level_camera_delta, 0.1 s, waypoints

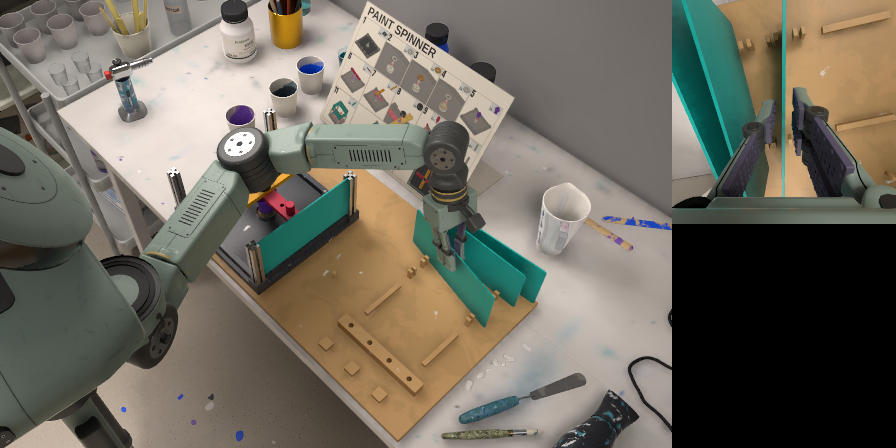R 214 1088 752, 14 96 -23, -86 0 -51, 17. Camera 1195, -1 80 61, 100 1 0

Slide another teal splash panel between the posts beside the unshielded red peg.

R500499500501500501483
